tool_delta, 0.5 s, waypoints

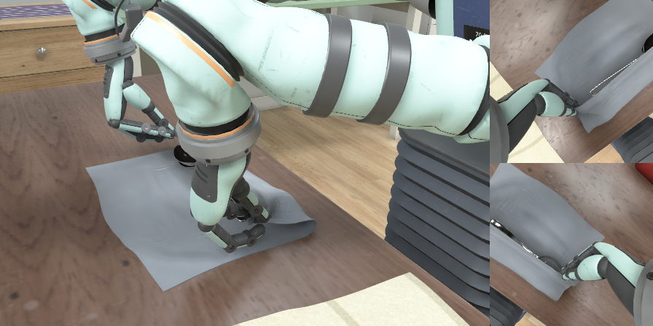R -104 248 596, 75 63 19, -57 77 -30, 0, tips 12 36 105, 20 38 104, 3 42 107. L 16 252 402, 61 61 51, 54 -79 29, 0, tips 8 -41 104, 20 -41 105, 3 -54 104. Base. Camera 290, 0 44 90, 100 -1 0

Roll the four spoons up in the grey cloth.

R499508496495500499500t502518493i496492496m501491495 L500492495504500500500t507487496i496511495m500502500
